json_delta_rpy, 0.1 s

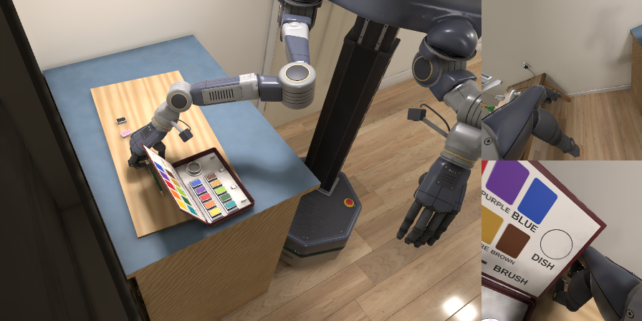R 609 -375 25, 0 0 -100, 86 -52 0, 9, tips 17 29 106, 18 65 107, 6 43 74, -10 40 66, -22 39 60. L 537 282 247, 0 0 -100, -100 0 0, 96, tips 15 12 123, 21 -106 124, 4 -106 125, -13 -107 122, -28 -104 102. Base. Camera 1093 145 877, -58 -28 -76, -51 86 8

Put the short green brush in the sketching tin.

{"right": {"position": {"x": 0.5, "y": -0.3, "z": -4.1}, "rotation": {"roll": 0.0, "pitch": 0.0, "yaw": 0.3}, "grip": 0.09}}
